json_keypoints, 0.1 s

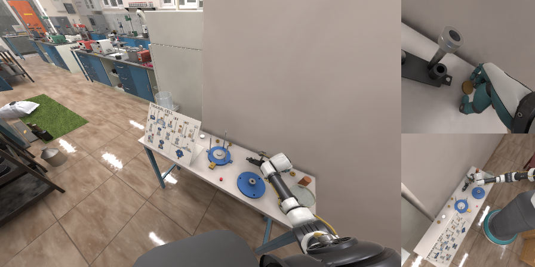R 394 -574 -1, -11 -7 -99, 50 -86 0, 28, tips 16 17 106, 16 77 107, 6 44 74, -10 40 66, -22 39 60. Base. Head -13 42. Camera 75 -25 724, 71 -17 -68, -23 -97 0
{"arm": {"points": [407.4, -566.0, 117.6, 381.6, -553.5, -1.4, 405.8, -595.1, -1.3], "thumb": [16.3, 17.2, 106.4], "index": [16.2, 76.9, 107.2], "middle": [6.4, 43.8, 74.1], "ring": [-9.8, 40.1, 66.0], "little": [-21.5, 38.9, 59.6]}, "base": [0.0, 0.0, 0.000], "head": [-0.233, 0.739]}

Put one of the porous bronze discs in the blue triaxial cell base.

{"arm": {"points": [410.8, -563.2, 117.0, 380.9, -554.2, -1.4, 406.8, -594.3, -1.3], "thumb": [15.6, 17.1, 106.2], "index": [15.9, 77.1, 107.2], "middle": [6.4, 43.9, 74.2], "ring": [-9.9, 40.0, 65.5], "little": [-21.1, 38.9, 59.5]}}
